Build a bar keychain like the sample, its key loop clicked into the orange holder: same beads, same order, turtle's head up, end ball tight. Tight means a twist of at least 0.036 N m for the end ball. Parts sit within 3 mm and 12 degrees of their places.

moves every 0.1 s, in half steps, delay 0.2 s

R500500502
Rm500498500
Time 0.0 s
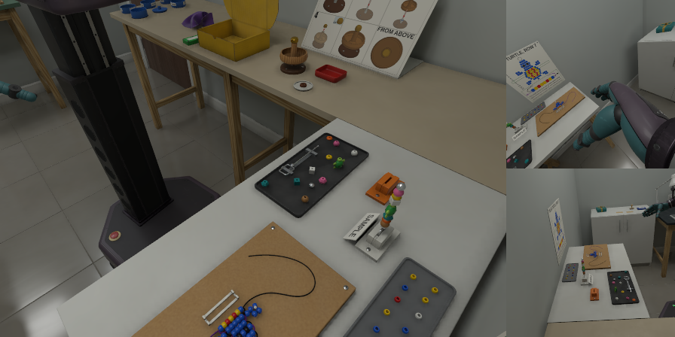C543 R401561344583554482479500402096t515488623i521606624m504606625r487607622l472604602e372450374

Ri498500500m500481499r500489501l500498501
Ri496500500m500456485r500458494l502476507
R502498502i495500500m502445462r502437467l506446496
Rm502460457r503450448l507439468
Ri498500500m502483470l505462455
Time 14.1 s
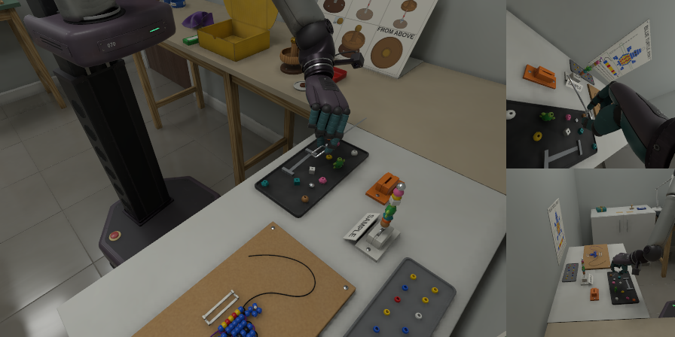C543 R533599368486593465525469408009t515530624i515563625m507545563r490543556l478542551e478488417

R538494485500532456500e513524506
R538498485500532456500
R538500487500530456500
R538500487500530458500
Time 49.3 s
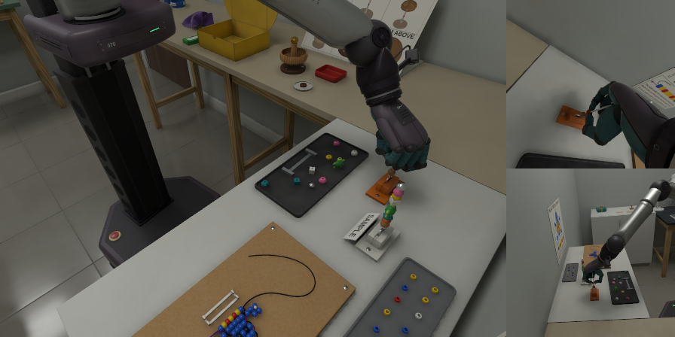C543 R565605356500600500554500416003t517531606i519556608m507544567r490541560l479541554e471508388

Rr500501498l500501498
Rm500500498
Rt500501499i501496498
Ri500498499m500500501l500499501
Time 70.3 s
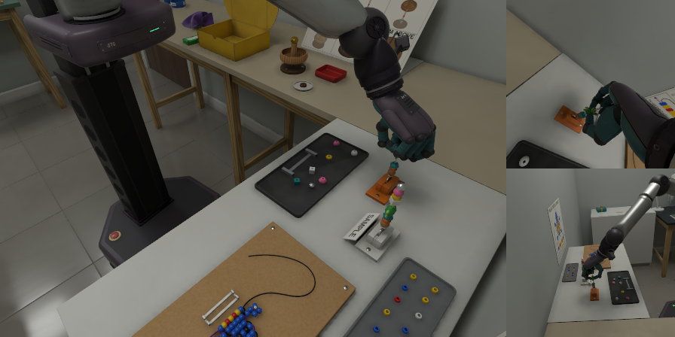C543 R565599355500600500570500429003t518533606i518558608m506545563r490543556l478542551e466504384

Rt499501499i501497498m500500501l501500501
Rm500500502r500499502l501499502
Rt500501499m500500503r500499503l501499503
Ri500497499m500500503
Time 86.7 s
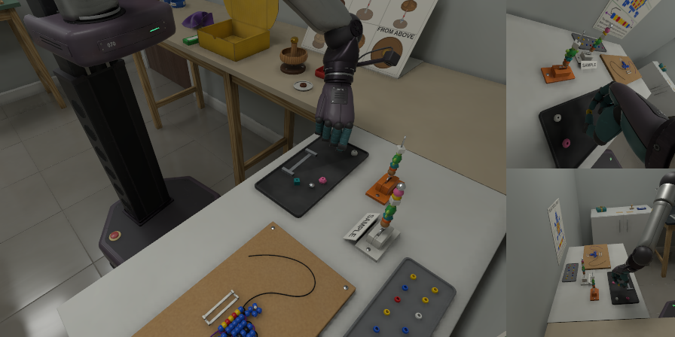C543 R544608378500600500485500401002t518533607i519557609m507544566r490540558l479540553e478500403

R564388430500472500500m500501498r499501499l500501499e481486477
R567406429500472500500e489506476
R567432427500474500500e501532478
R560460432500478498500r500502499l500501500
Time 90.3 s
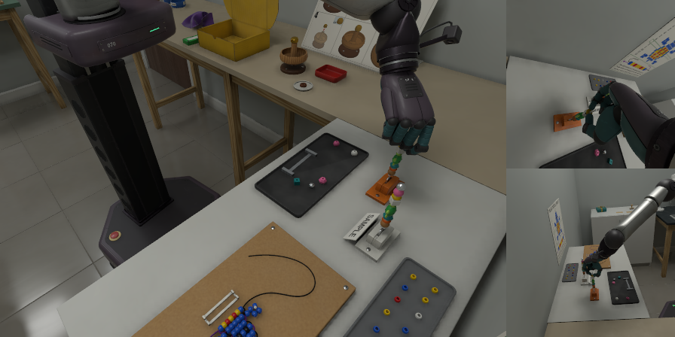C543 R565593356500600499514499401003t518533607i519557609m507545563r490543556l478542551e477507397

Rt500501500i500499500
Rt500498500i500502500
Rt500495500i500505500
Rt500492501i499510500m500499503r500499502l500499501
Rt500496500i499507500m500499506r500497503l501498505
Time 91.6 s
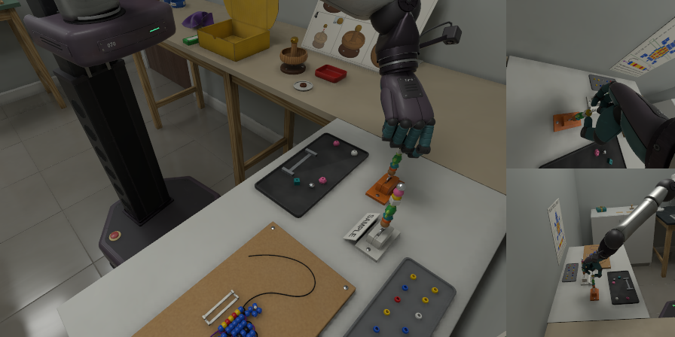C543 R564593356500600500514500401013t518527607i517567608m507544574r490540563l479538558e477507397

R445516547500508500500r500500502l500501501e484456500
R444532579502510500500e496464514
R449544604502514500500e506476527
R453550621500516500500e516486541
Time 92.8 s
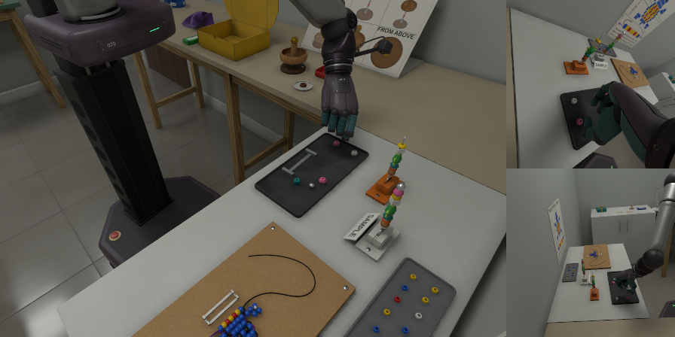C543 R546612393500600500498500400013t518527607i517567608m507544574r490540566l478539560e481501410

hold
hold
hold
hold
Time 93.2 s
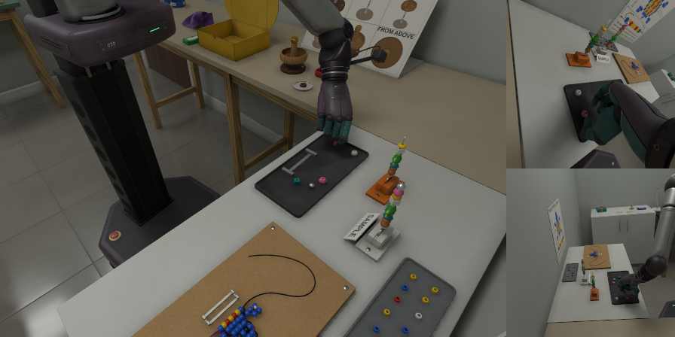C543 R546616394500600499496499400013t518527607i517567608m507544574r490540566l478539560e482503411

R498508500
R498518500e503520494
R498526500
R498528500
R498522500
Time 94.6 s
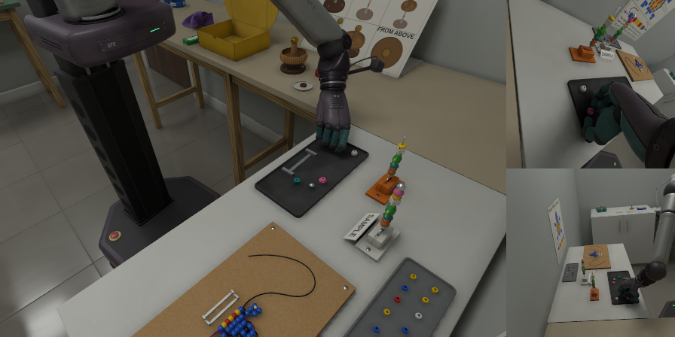C543 R546622394500600500496499400009t518529607i518564608m507544574r490540566l478539560e483507411

Rt500501500i500495500
Rt499502500i500495500
Rt500499499i500499499
Rt500502498i500498498m500500499r500500499l501500499
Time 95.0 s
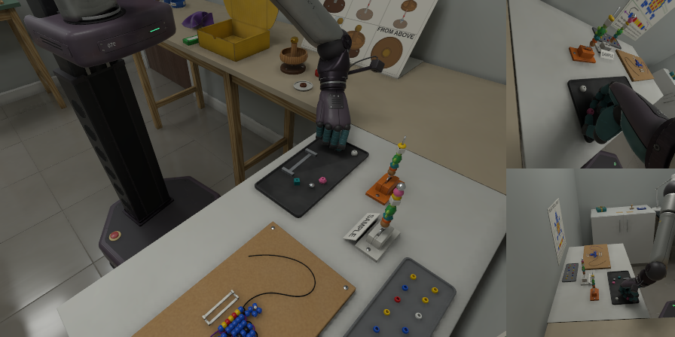C543 R546622394500600500496500400004t518532607i518559608m507544574r490540566l478539560e483507411

Rt501505497i501496497m500500497r500500497l501500497
hold
R498496500t501505498i501495498m500500497r500500497l501500497
R498488500m500500497r500500497l501500498
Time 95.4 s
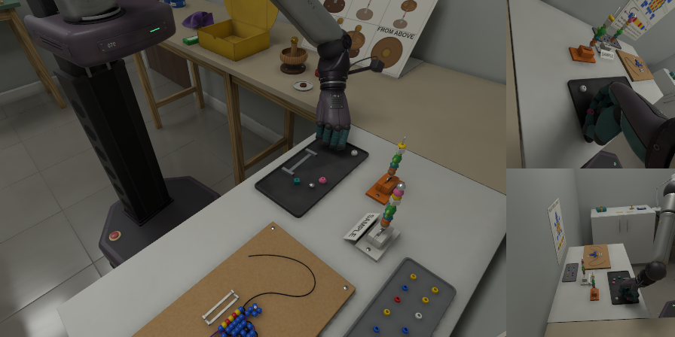C543 R546622394500600500496500400002t518533606i518558607m507544572r490540564l479539558e483507411

R498476498i501494498m500500497l500500498
R501452490500496498500t500504498m500500497r500500497l500500498
R507430479500492498500
R518412460500486500500m500500497r500501497l500501498
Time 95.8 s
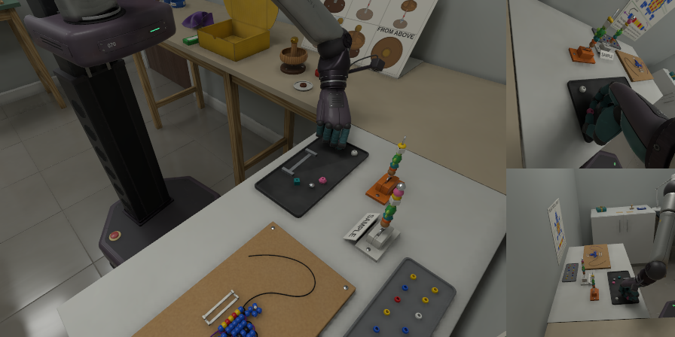C543 R546620394500600500497499400002t518534606i519558608m507544568r490540561l479539555e482505410

R526406443500480500500e469450465
R534402428500474500500m500500497l500501498
R536400418500472500500m500501498r499501498
R538398416500470500500
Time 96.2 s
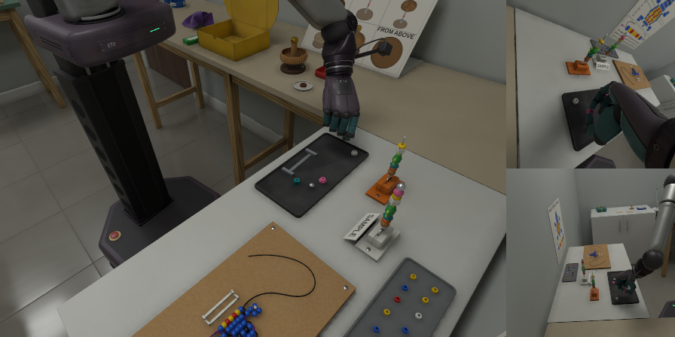C543 R549607388500600500504500400002t518534606i519558608m507544565r490541558l479540553e478497406

R538402416500470500500
R541410413500470500500r500502499l500501499
R541424409500470498500
R543446409500472498500e482520455
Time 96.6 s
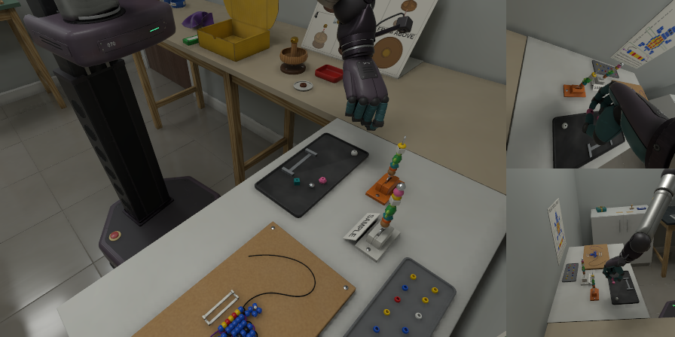C543 R555594377500600500518500402002t518534606i519558608m507545563r490541556l478541552e473492402

R541468413500474498500
R530484430500480500500
R522492446500486500500
R510496469
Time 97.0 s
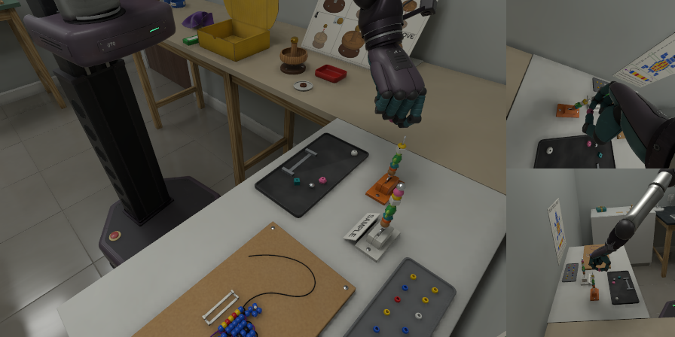C543 R562584361500600500535500406002t518534606i519558608m507545563r490543556l478542551e470495394

hold
R499500494498498498500
R498498498
hold
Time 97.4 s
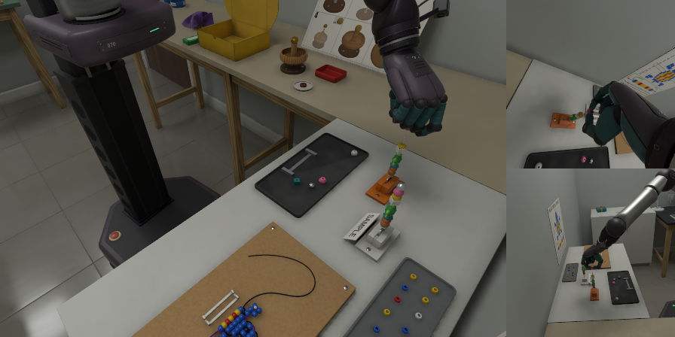C543 R565584356499600500539501408002t518534606i519558608m507545563r490543556l478542551e470497392

hold
hold
R498504500
R498508500
R498512500
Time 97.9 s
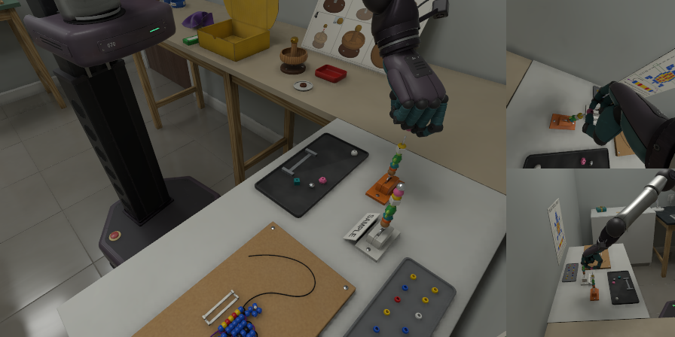C543 R565584356500600499539499408002t518534606i519558608m507545563r490543556l478542551e470497393

R498514500
R496514499
R496514501
R496514501
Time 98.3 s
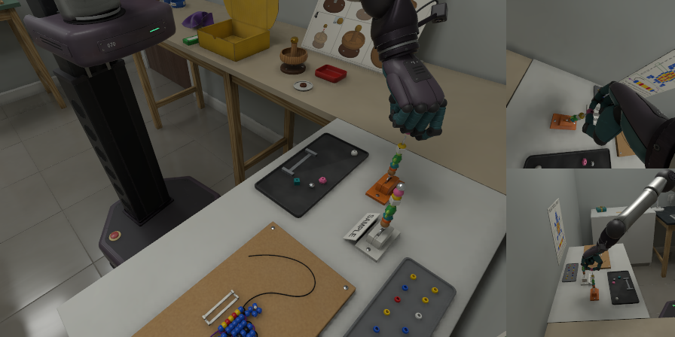C543 R565586356500600499539500408002t518534606i519558608m507545563r490543556l478542551e470498393

R496514501
R498514500
R498514500
R498514500
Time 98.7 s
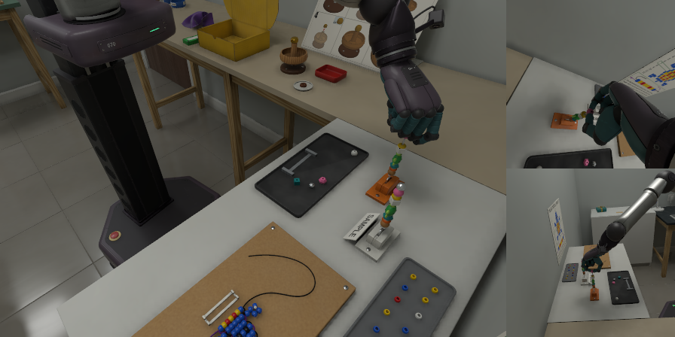C543 R565588356500600500539500408002t518534606i519558608m507545563r490543556l478542551e471499393

R496514499
R496510499
hold
hold
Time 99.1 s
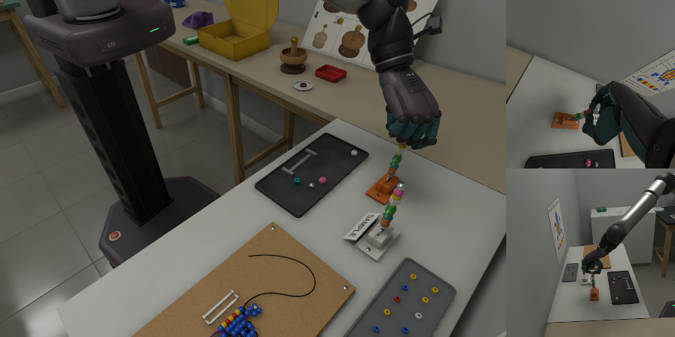C543 R565591356500600500539500408002t518534606i519558608m507545563r490543556l478542551e472501393

hold
Rt500503499
Rt500501500i500497499
Rt500499500i500501500
Rt500497500i500503500
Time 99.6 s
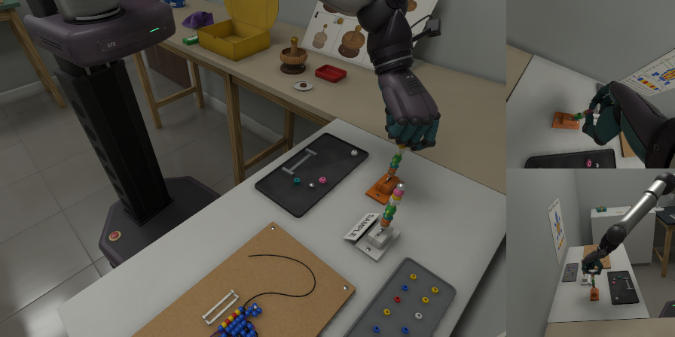C543 R565591356500600499539500408003t518533606i519558608m507545563r490543556l478542551e472501393

Rt500496499i500505499
Rt500494501i499507500m500499504r500499502l500499501
Rt499498500i499505500m500499507r500498506l501498506
Rm500499507r500499504l500499504
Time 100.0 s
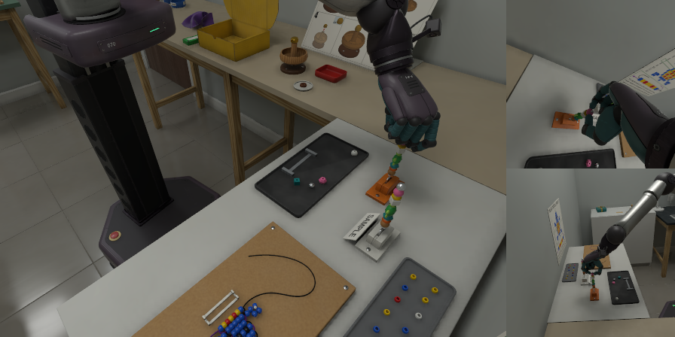C543 R565591356500600499539500408007t518530606i518561608m507545563r490543556l478542551e472501393

Rm499500506r500497504l500499503
Rt500501500m499500504r500498504l500500502
hold
R492496497m500500502l501500502
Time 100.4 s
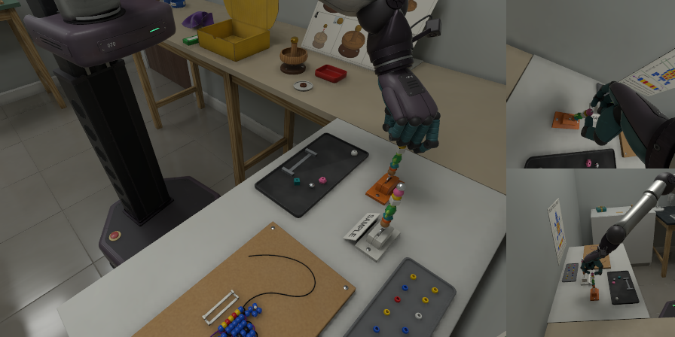C543 R565591356500600500539500408011t517528606i517566608m507543571r490541561l478540555e472501393

R487496494i500499500r500500502
R469498492500504500500l500500502
R449502489500508500500r500501501l500500502
R431512490500520500500r500501501e478470487
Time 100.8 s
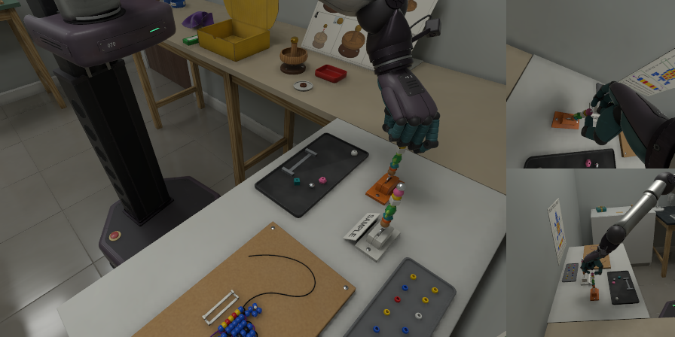C543 R564591355500600499539500408010t517529607i517566608m506543574r490539565l479540558e471500392

R417528498500530500500
R412540506500540500500
R410546511500544500500
R409546513500546500500
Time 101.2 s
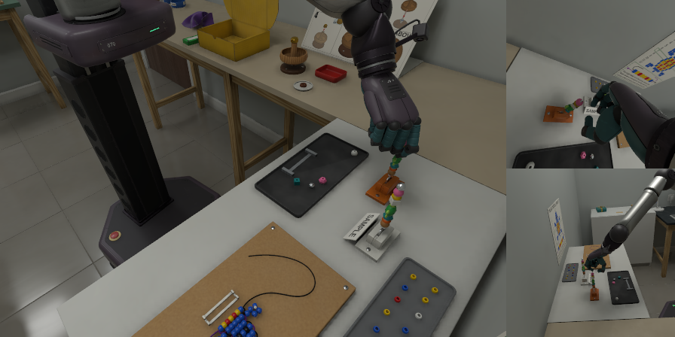C543 R555593354500600500532500405010t517529607i517565608m506543574r490540566l478540559e468495391

R407548513500546500500
R407550513500548500500
R409550513500546500500e502506498
R418554511500542502500
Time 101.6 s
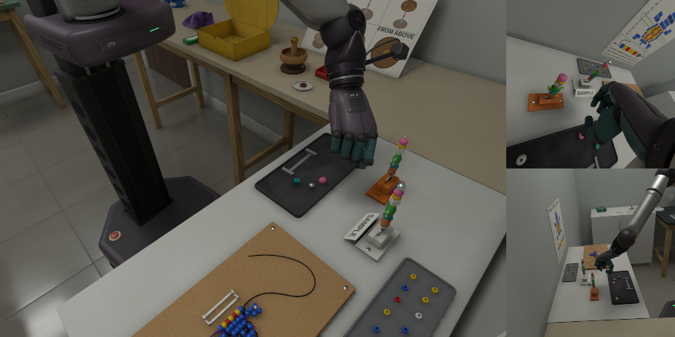C543 R540602357500600500505500400010t517529607i517565608m506543574r490540566l478540559e468492393

R432562509502534502500
R453558505502524502500
R473548504
R488530502500506500500
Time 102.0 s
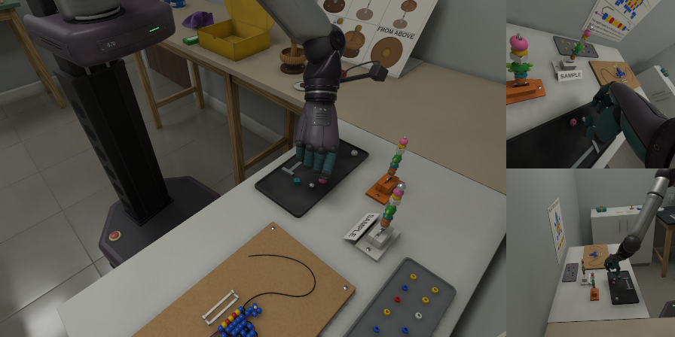C543 R529609358500600500485500401010t517529607i517565608m506543574r490540566l478540559e469494392

hold
hold
hold
hold
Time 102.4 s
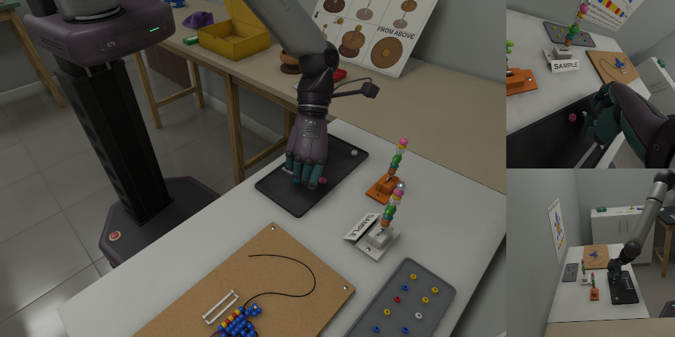C543 R526616359500600500479500402010t517529607i517565608m506543574r490540566l478540559e470498392

hold
R496508499
R496520499
R496526499
R496528499
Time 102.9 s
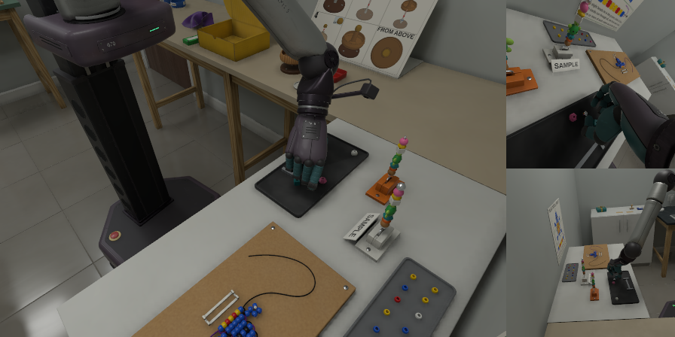C543 R526617359500600500479500402010t517529607i517565608m506543574r490540566l478540559e471499392

R496522499
R496516499
hold
R498504500
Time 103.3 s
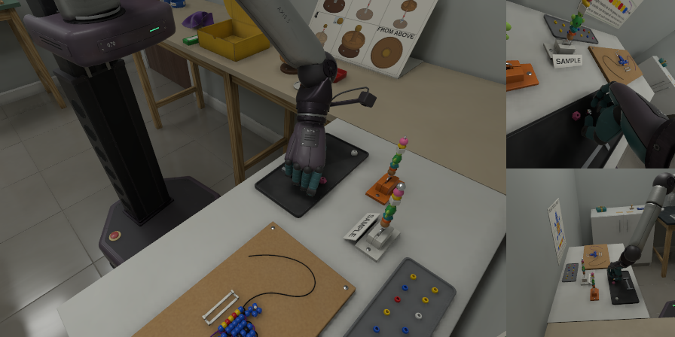C543 R526621359500600500479500402010t517529607i517565608m506543574r490540566l478540559e472501392

hold
hold
hold
Rt500505500i500495500
hold
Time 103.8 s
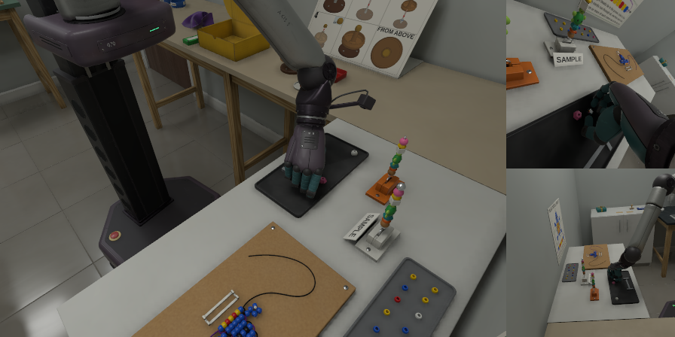C543 R526622359500600500479500402010t517529607i517565608m506543574r490540566l478540559e472502392

Ri501495500
Ri501494500
Rt500501500i501494500
Rt500501500i500494500
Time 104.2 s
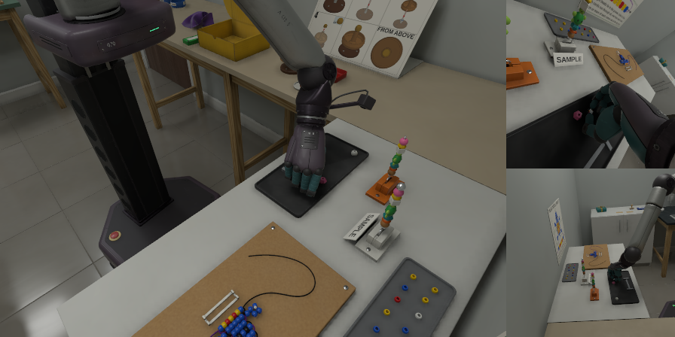C543 R526622359500600500479500402003t517534607i518560608m506543574r490540566l478540559e472502392

Rt500499499i500499499
Rt501502497i501497497m500500497r500500498l501500498
R496498499t501504497i501496496r500500497
R498488500m500500497r500500497l501500497
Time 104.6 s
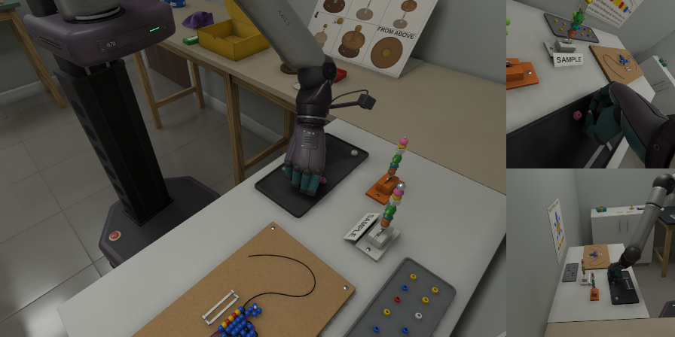C543 R526622359500600500479500402002t517533607i518557609m506543574r490540566l478540559e472502392

R500472500500498500500t500505498i501494498m500500497r500500497
R510446499500490500500m500500497r500500497l500500498e484468496
R520424499500480500500m500500497r500500497l500500498
R537414497500468500500m500500497r500500497l500500498
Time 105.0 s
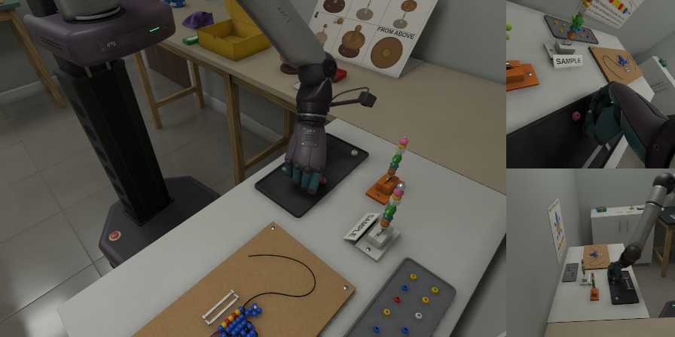C543 R526619359500600500480500402001t518534606i519557608m506543570r490540562l479540556e472501393

R551414497500458500500
R559418496500452500500m500500497r500501497l500501498
R563420495500450498500
R563420495500448498500
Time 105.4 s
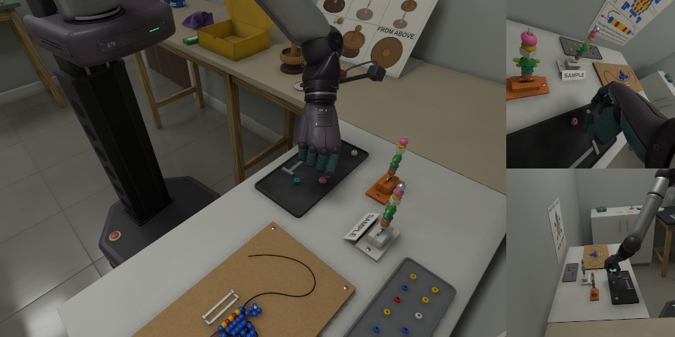C543 R532607358499600500497500400001t518534606i519556609m506543566r490540559l479540554e468493392

R563422495500448498500i501495496m500501498r499501499l500501498e474476484
R565422495500448500500
R567424495500448500500
R570434494500448498500m500501499r500501499
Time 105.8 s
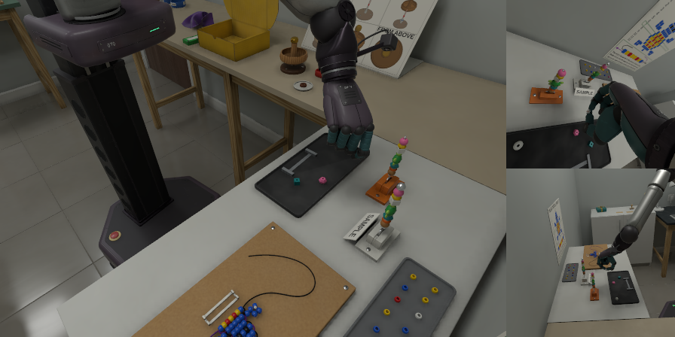C543 R542595358500600500524500403001t518534606i519556608m506544564r490541557l478541552e465488392

R574444494500448498500
R576462494500450498500
R574478494500454498500
R563490495500462498500
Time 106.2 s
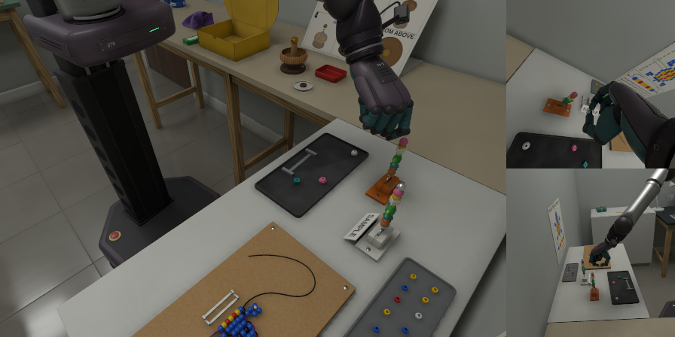C543 R555584356499600500553501415002t518534606i519556608m506545563r490542556l478542551e462488388

R547496497500472498500
R527498498
hold
hold
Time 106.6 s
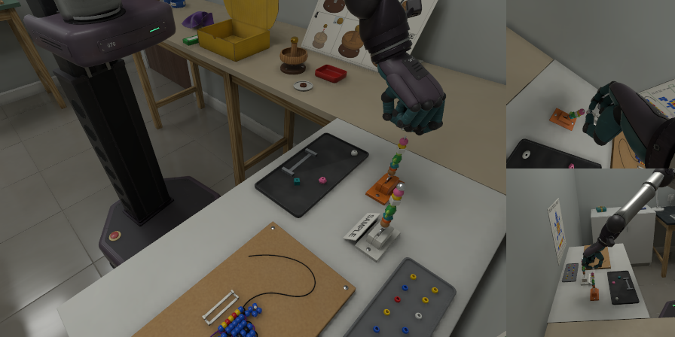C543 R564583356500600500567501426002t518534606i519556608m506545562r490542556l478542551e463494386

hold
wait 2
R498502498
R498508498
R498510498
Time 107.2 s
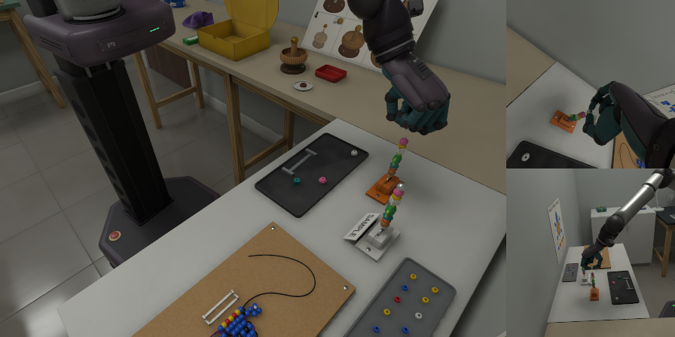C543 R565584356500600500568500427002t518534606i519556608m506545562r490542556l478542551e464495386

R498512500
R496512499
R496512499
R496512499
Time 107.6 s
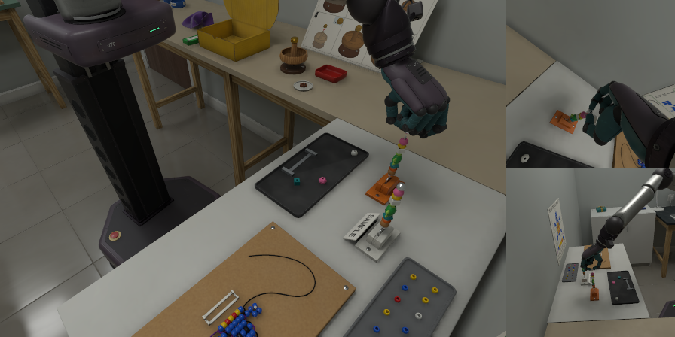C543 R565585355500600500568500427002t518534606i519556608m506545562r490542556l478542551e464496386

R498512500
hold
hold
R498500500
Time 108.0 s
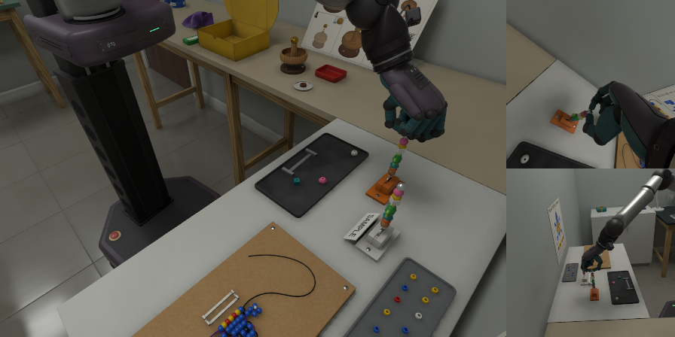C543 R565587355500600500568500427002t518534606i519556608m506545562r490542556l478542551e465497386

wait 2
Rt501503499i500497499
Rt500500501i500499500
Rt500498500i500502500
Rt500496501i500504500
Rt500497500
Ri500502500
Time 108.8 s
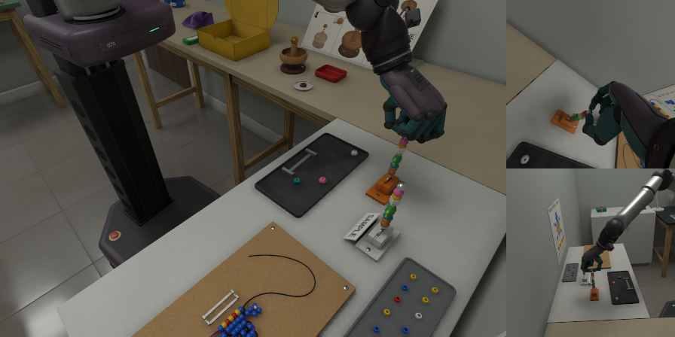C543 R565588355500600500568500427005t518532607i519558608m506545562r490542556l478542551e465497386

R496498501t500501499i500502500m500499502r500499502l500499501
Rt500502500i499502500m500498506r500499504l500499504
R495500503t500502500i499501500m500498507l500499503
R498500502m500499507r500499506l501499505e499508496
Rm500500505
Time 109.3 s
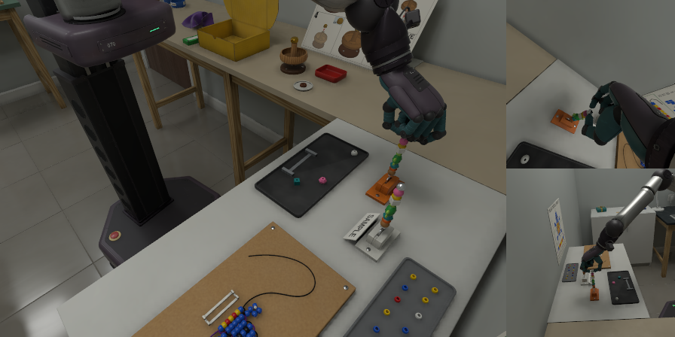C543 R565588355500600500568500427006t518531607i518562608m506544567r490541559l478541553e465497386

Rm500500502r500500504l500500503
Rm500501502r500500502l500500502
hold
hold
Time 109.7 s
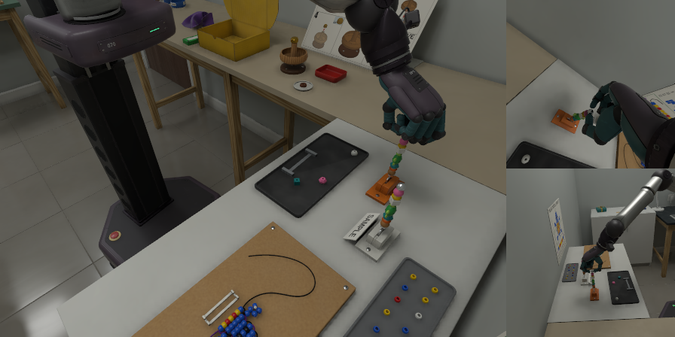C543 R565588356500600500568500427005t518532607i518562608m506543572r490540564l478540557e465498385

Rt500505500i501495500m500500501r500500501l501499501
Rm500500501
Rt500500499i500495500
Ri500499500
Rt500502498i500498498m500500499r500500499l500500499
